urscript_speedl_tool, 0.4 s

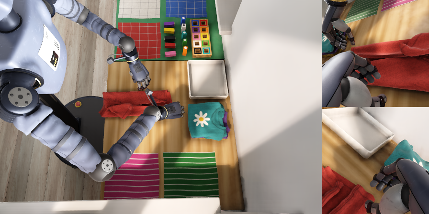R 65 1175 457, 0 98 22, 94 -7 32, 26, tips 15 26 124, 21 67 125, 4 68 125, -13 68 122, -27 70 109. L -110 1158 589, -6 100 -5, -58 0 81, 30, tips 15 -24 124, 21 -69 125, 4 -70 125, -12 -70 122, -28 -72 109. Base. Camera 1985, 1 93 37, 100 -1 0

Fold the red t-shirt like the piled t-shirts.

speedl(in_tool([0.000, 0.000, 0.000, 0.00, 0.00, 0.00]), a=5) # right
rq_move(185) # right
set_thumb([0.000, 0.000, 0.000]) # right
set_index([0.000, 0.000, 0.000]) # right
set_middle([0.000, 0.000, 0.000]) # right
set_ring([0.000, 0.000, 0.000]) # right
set_little([0.000, 0.000, 0.000]) # right
speedl(in_tool([-0.095, -0.056, 0.001, 0.13, 0.10, -0.66]), a=5) # left
rq_move(175) # left
set_thumb([0.000, 0.000, 0.000]) # left
set_index([0.000, 0.000, 0.000]) # left
set_middle([0.000, 0.000, 0.000]) # left
set_ring([0.000, 0.000, 0.000]) # left
set_little([0.000, 0.000, 0.000]) # left
set_base([0.000, 0.000, 0.000])
